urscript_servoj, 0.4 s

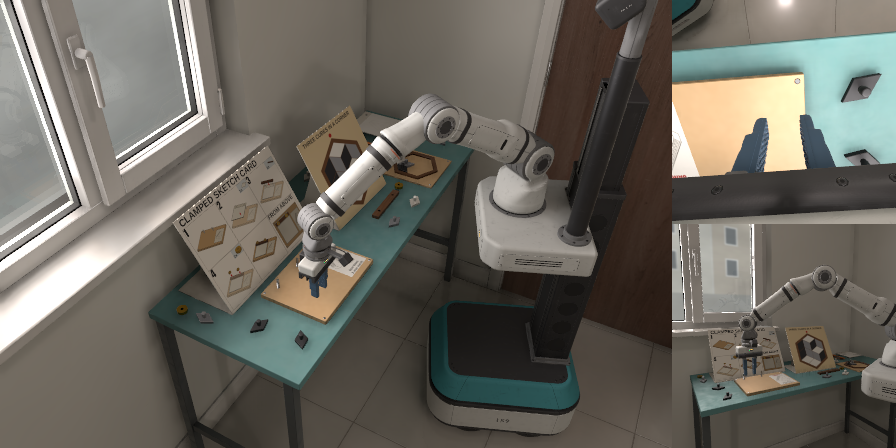R joints -35 53 73 0 55 58, 601 383 99, -1 -1 -100, 38 92 -1, 30. Torso joints 481. Base. Camera 413 1506 1231, 10 -77 -63, -99 -12 -1
servoj([-0.6171, 0.9311, 1.2672, -0.0027, 0.9540, 1.0112])
rq_move(186)
set_torso([0.481])
set_base([0.000, 0.000, 0.0000])

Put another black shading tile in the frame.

servoj([-0.6976, 1.1961, 0.7706, 0.0014, 1.1793, 1.0890])
set_base([0.000, 0.000, -0.0001])
